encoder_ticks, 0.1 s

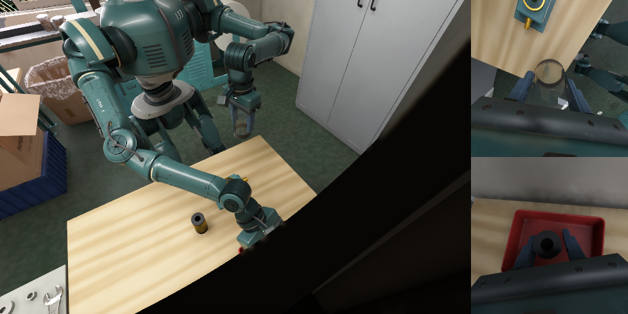R joints 63 18 -65 45 -137 47 28, 735 -199 41, 64 3 -77, 5 -100 0, 46. L joints 81 15 -76 95 -98 103 165, 429 7 183, -1 0 -100, -100 6 1, 58. Torso joints 399. Base. Camera 789 -369 622, -48 44 -76, 73 69 -6
2769,2250,1312,2558,491,2579,2371,46,2964,2216,1188,3130,934,3218,3926,58,399,0,0,2048

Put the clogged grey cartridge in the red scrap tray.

2769,2248,1312,2555,491,2577,2371,53,2964,2217,1188,3131,935,3218,3926,51,399,0,0,2048
